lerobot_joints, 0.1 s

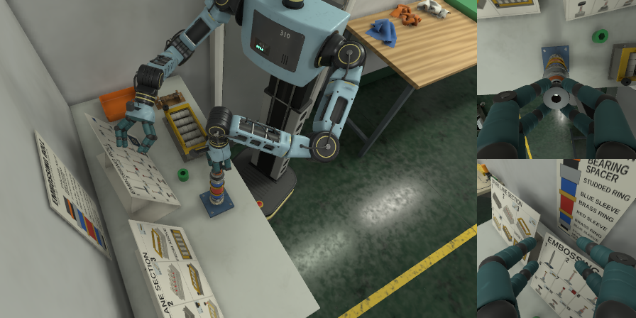R joints 32 29 -28 102 33 -59 100, 638 -136 1127, 75 35 -56, 42 -91 0, 51, tips 19 -34 131, 19 34 131, -19 34 131, -19 -34 131. L joints 56 22 -59 94 58 -106 122, 477 74 1051, 1 -1 -100, -44 -90 1, 12, tips 19 14 130, 19 -14 130, -19 -14 130, -19 12 130. Torso joints 850. Base. Camera 872 422 1893, -46 -31 -83, -64 76 7
{"right_j1.pos": 32.0, "right_j2.pos": 28.7, "right_j3.pos": -28.4, "right_j4.pos": 102.0, "right_j5.pos": 33.4, "right_j6.pos": -59.4, "right_j7.pos": 99.7, "right_grip.pos": 46, "right_thumb_x.pos": 18.6, "right_thumb_y.pos": -33.6, "right_thumb_z.pos": 131.2, "right_index_x.pos": 18.6, "right_index_y.pos": 33.8, "right_index_z.pos": 131.1, "right_middle_x.pos": -18.6, "right_middle_y.pos": 33.9, "right_middle_z.pos": 131.1, "right_ring_x.pos": -18.6, "right_ring_y.pos": -33.8, "right_ring_z.pos": 131.1, "left_j1.pos": 55.6, "left_j2.pos": 21.9, "left_j3.pos": -58.8, "left_j4.pos": 93.7, "left_j5.pos": 58.0, "left_j6.pos": -105.5, "left_j7.pos": 121.9, "left_grip.pos": 11, "left_thumb_x.pos": 19.0, "left_thumb_y.pos": 13.9, "left_thumb_z.pos": 129.6, "left_index_x.pos": 18.6, "left_index_y.pos": -14.1, "left_index_z.pos": 129.7, "left_middle_x.pos": -18.6, "left_middle_y.pos": -14.1, "left_middle_z.pos": 129.7, "left_ring_x.pos": -18.6, "left_ring_y.pos": 12.4, "left_ring_z.pos": 129.6, "t1.pos": 850.0, "forward.pos": 0.0, "left.pos": 0.0, "turn_left.pos": 0.0}

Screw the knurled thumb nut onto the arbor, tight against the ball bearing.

{"right_j1.pos": 32.0, "right_j2.pos": 28.7, "right_j3.pos": -28.3, "right_j4.pos": 102.1, "right_j5.pos": 33.4, "right_j6.pos": -59.5, "right_j7.pos": 99.7, "right_grip.pos": 46, "right_thumb_x.pos": 18.6, "right_thumb_y.pos": -33.8, "right_thumb_z.pos": 131.2, "right_index_x.pos": 18.6, "right_index_y.pos": 33.7, "right_index_z.pos": 131.1, "right_middle_x.pos": -18.6, "right_middle_y.pos": 33.3, "right_middle_z.pos": 131.0, "right_ring_x.pos": -18.6, "right_ring_y.pos": -33.6, "right_ring_z.pos": 130.7, "left_j1.pos": 56.7, "left_j2.pos": 22.8, "left_j3.pos": -61.2, "left_j4.pos": 93.5, "left_j5.pos": 59.3, "left_j6.pos": -103.4, "left_j7.pos": 122.6, "left_grip.pos": 0, "left_thumb_x.pos": 18.3, "left_thumb_y.pos": 5.5, "left_thumb_z.pos": 126.5, "left_index_x.pos": 18.6, "left_index_y.pos": 0.0, "left_index_z.pos": 123.7, "left_middle_x.pos": -18.6, "left_middle_y.pos": -0.8, "left_middle_z.pos": 124.5, "left_ring_x.pos": -18.6, "left_ring_y.pos": -1.7, "left_ring_z.pos": 123.5, "t1.pos": 849.5, "forward.pos": -0.1, "left.pos": 0.1, "turn_left.pos": 0.0}
